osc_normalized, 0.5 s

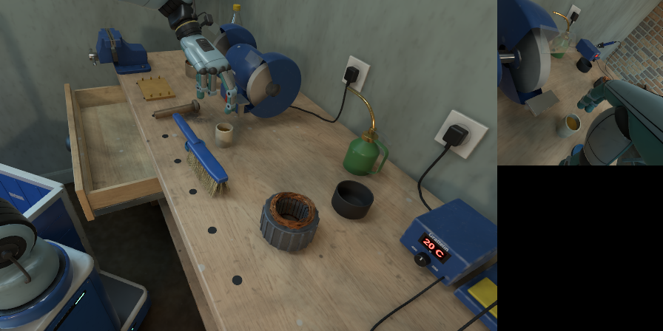R 542 471 996, 6 -6 -100, 91 -40 8, 96, tips 18 1 148, 28 113 150, 7 116 149, -12 47 79, -25 47 71. Camera 815 -197 1378, -17 75 -64, 95 30 9

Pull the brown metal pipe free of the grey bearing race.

[-0.572, 0.187, 0.010, 0.145, 0.000, -0.354, -0.04, 0.000, 0.098, 0.001, -0.001, -0.103, 0.001, -0.001, -0.109, 0.000, 0.000, 0.000, 0.000, 0.000, 0.000, 0.000]
